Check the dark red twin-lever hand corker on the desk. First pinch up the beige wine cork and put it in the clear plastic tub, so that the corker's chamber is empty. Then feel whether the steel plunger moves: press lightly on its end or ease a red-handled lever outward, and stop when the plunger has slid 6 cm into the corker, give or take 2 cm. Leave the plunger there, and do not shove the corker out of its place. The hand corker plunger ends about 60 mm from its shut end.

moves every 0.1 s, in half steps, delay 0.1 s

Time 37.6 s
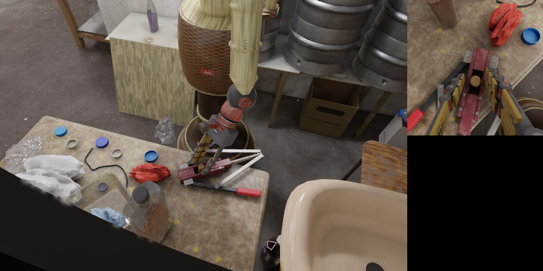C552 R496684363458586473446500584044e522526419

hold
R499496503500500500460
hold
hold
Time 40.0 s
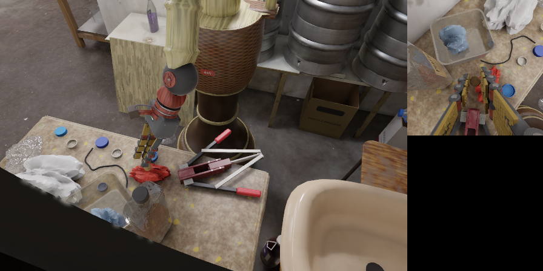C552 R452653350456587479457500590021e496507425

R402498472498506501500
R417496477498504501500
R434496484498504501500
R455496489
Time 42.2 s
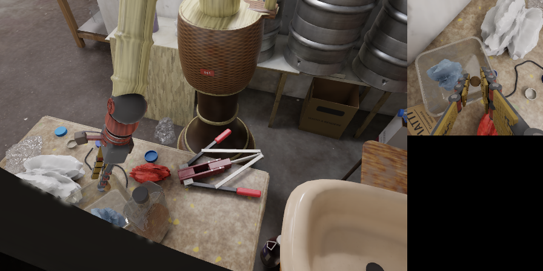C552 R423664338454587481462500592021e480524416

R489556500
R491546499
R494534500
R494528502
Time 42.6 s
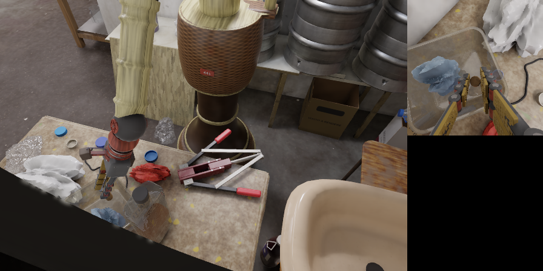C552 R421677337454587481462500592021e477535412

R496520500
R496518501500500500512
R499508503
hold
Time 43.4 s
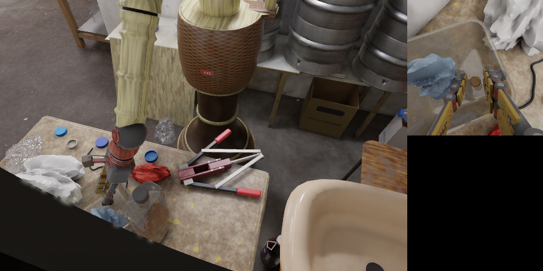C552 R420684336454587481462500592033e476541411

hold
hold
R504480505
R507458506
R512430509
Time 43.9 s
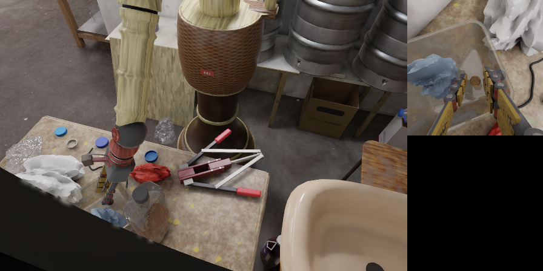C552 R420681336454587481462500592033e476540411

R517412513
R524398514502498499500
R533398520504496500467
R548410533508490505500
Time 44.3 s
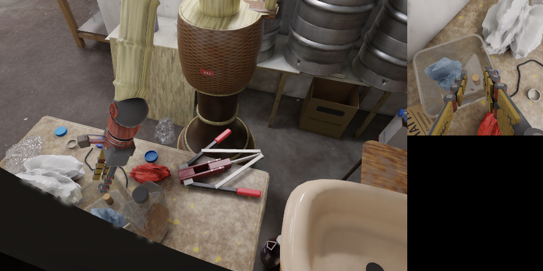C552 R425662339454586480460500592033e480525416

R566430546514484510500
R581458558517480513500
R587484564521478516500
R591506567523476515500
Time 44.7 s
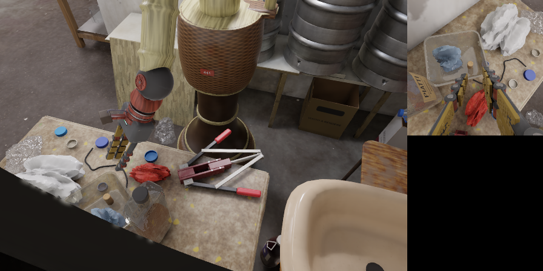C552 R440649349449584482450488585028e490509424

R592514564523476515500
R591516562523476515500
R592516560521476516500
R593516557520476514500
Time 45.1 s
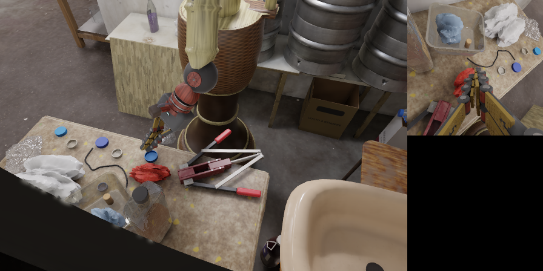C552 R460653362442580485438468571000e504506425

R595516555522476513500
R597514550521476516500
R599516544521476516500
R601516542522476513500
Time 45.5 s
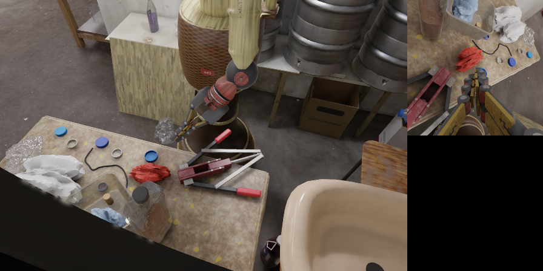C552 R481656373435575485431451553000e520508425

R601516537522476513500
R602516533520476514500
R603516530520476514500
R603516526520476514500
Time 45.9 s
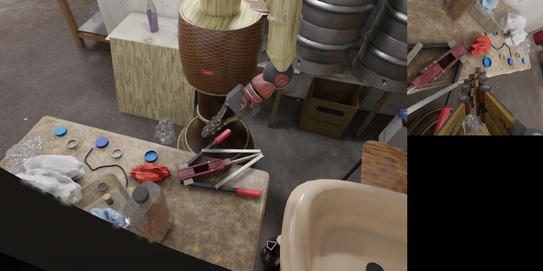C552 R504660380430569484430436531000e539512425

R606516521520476514500
R606516516520476514500
R607516514520476514500
R606518510520476514500
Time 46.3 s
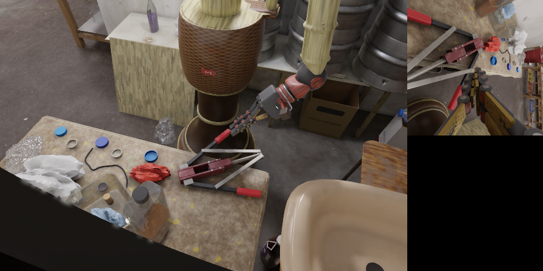C552 R528664385425563480435425508000e559520427

R605522508520476514500
R598534507517480513500
R589546506514484510500
R563556504508490505500
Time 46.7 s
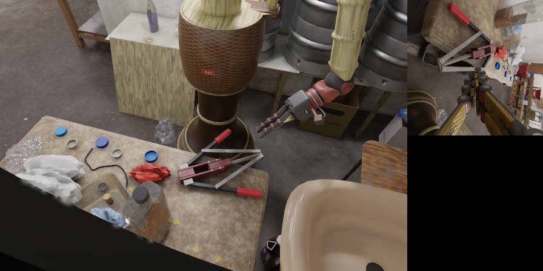C552 R550671386422558476444418487000e577531432

R539558503504494500500
R516548503501498497500
R503534503
R499516503
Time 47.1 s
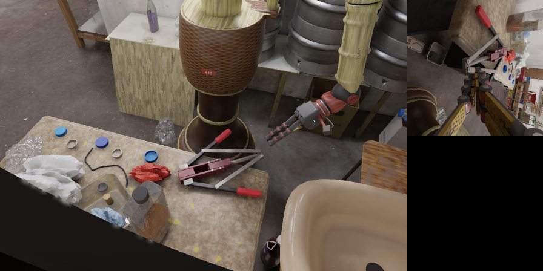C552 R558682387422557476446418483000e586544432

hold
hold
hold
hold
hold
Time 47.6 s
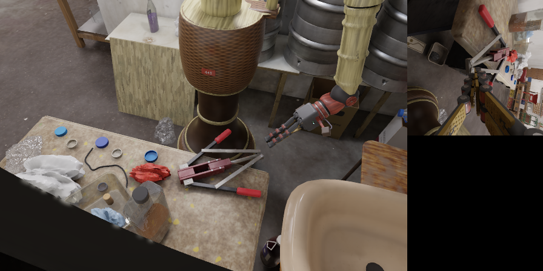C552 R558684387422558475445418483000e586546432

R496496501
hold
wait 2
R496512501
R494526500
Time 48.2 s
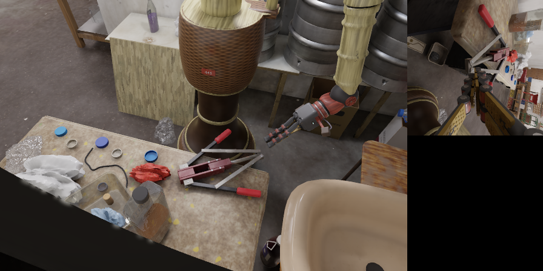C552 R558684387422558475445418483000e586546432

R491534499
R488534496
R482524496
R475512496
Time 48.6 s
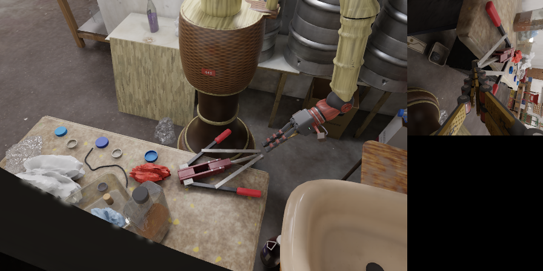C552 R557691386422557476445418483000e586553430

R472500493
R469496492
R466496493
R466496493
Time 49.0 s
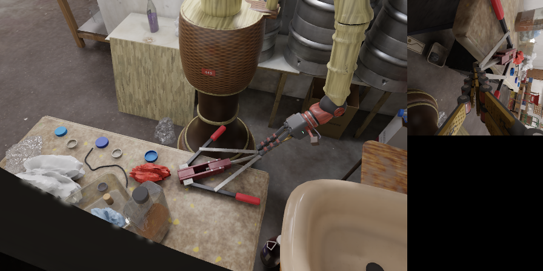C552 R551693384422558475445418483000e583554427

R465496492
R465496492501500502500
R469496492
R475496494
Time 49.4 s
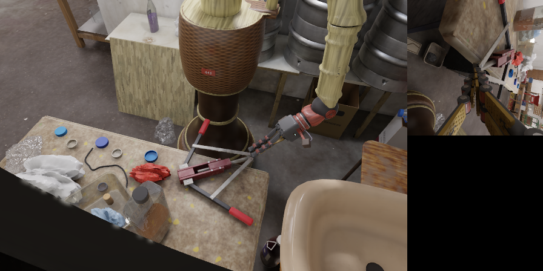C552 R543693382422558475445418482000e578553424

R484496497
hold
hold
hold
hold
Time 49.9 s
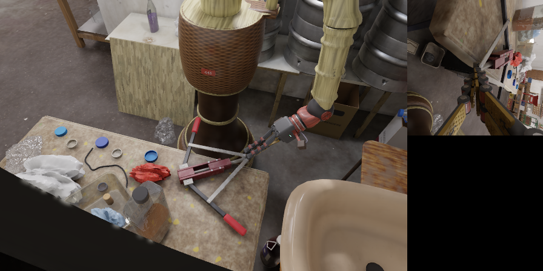C552 R540693381422557476446418482000e576553422

R509484507
R521470510500500500540
R524444508500500500540
R518422508500500500540
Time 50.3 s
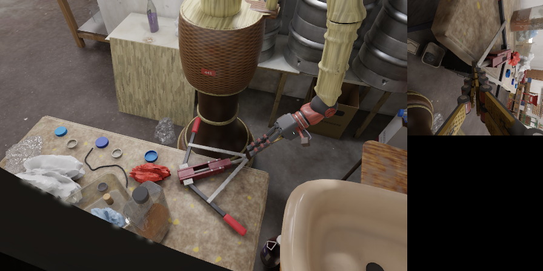C552 R543689382422557475446418482000e577550424

R518406508499500498540
R518400508500500500540
R517400506501502502540
R515406507501502502540
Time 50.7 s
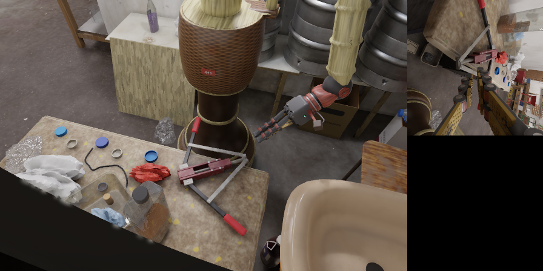C552 R547669383422558475445418482012e577534430

R513420506500502500540
R510434505500502500540
R506452504501500502540
R504468505501500502540
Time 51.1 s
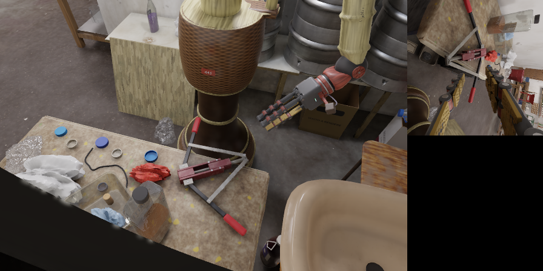C552 R550653384422558475445418482048e574520436

R501482504499502503540
R501492502498500501540
R499498503500500500540
R497496503500500500540
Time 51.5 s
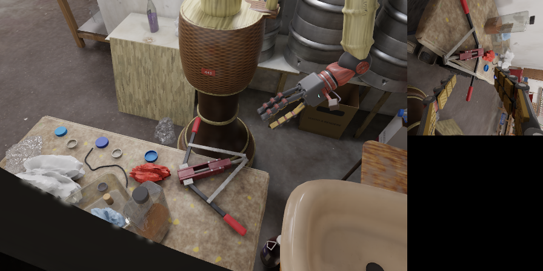C552 R551651384422557475445418483084e574517438

R497496503500500500540
R499496503500500500535
hold
hold
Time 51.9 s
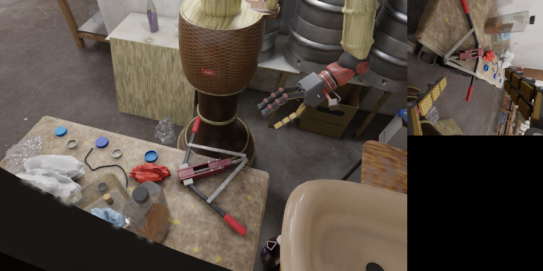C552 R551651384422557475446418482119e574517438

hold
hold
hold
hold
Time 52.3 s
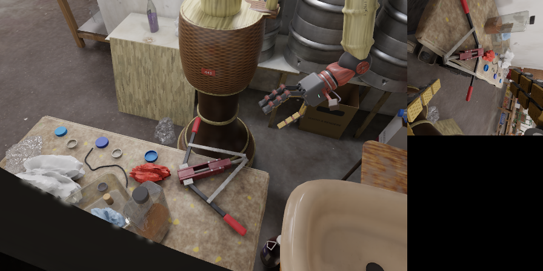C552 R551651384422557475446418482132e574517438

hold
hold
hold
hold
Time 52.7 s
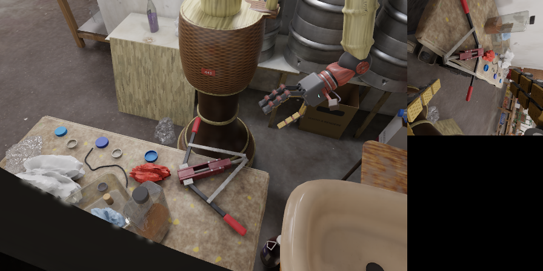C552 R551651384422557475446418482132e574517438

hold
hold
hold
hold
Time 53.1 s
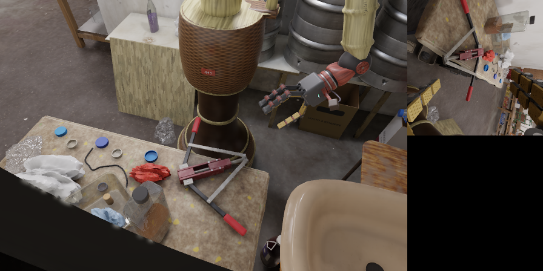C552 R551651384422557475446418482132e574517438

done
